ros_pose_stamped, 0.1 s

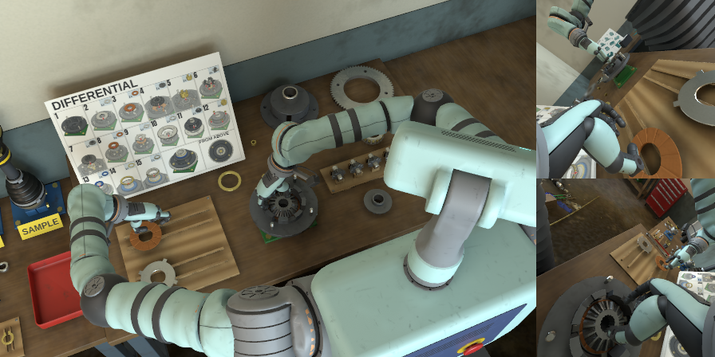R 404 72 97, 0 -29 -96, 1 96 -29, 26, tips 13 15 104, 12 71 105, 6 36 62. L 475 365 40, 0 -9 -100, 0 100 -9, 18, tips 14 -18 91, 14 -61 92, 5 -36 62. Base. Camera -156 301 1180, 49 -18 -85, -37 -93 -1
right_pose: {position: {x: 0.4039, y: 0.0715, z: 0.0968}, orientation: {x: -0.003, y: -0.989, z: 0.149, w: 0.000}}
right_gripper: {position: 0.0256}
right_thumb: {thumb_x: 0.0126, thumb_y: 0.0155, thumb_z: 0.1042}
right_index: {index_x: 0.0122, index_y: 0.0709, index_z: 0.1048}
right_middle: {middle_x: 0.0056, middle_y: 0.0365, middle_z: 0.0619}
left_pose: {position: {x: 0.4750, y: 0.3655, z: 0.0398}, orientation: {x: 0.000, y: -0.999, z: 0.045, w: 0.002}}
left_gripper: {position: 0.0180}
left_thumb: {thumb_x: 0.0136, thumb_y: -0.0178, thumb_z: 0.0908}
left_index: {index_x: 0.0139, index_y: -0.0605, index_z: 0.0917}
left_middle: {middle_x: 0.0055, middle_y: -0.0362, middle_z: 0.0619}
base: {forward: 0.0000, left: 0.0000, turn_left: 0.000}

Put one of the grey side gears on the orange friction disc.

right_pose: {position: {x: 0.4038, y: 0.0710, z: 0.1113}, orientation: {x: -0.003, y: -0.989, z: 0.150, w: 0.001}}
right_gripper: {position: 0.0251}
right_thumb: {thumb_x: 0.0124, thumb_y: 0.0159, thumb_z: 0.1044}
right_index: {index_x: 0.0122, index_y: 0.0709, index_z: 0.1058}
right_middle: {middle_x: 0.0056, middle_y: 0.0371, middle_z: 0.0611}
left_pose: {position: {x: 0.4751, y: 0.3656, z: 0.0399}, orientation: {x: 0.000, y: -0.999, z: 0.045, w: 0.002}}
left_gripper: {position: 0.0184}
left_thumb: {thumb_x: 0.0135, thumb_y: -0.0175, thumb_z: 0.0908}
left_index: {index_x: 0.0138, index_y: -0.0606, index_z: 0.0917}
left_middle: {middle_x: 0.0055, middle_y: -0.0362, middle_z: 0.0615}
base: {forward: 0.0000, left: 0.0001, turn_left: 0.000}
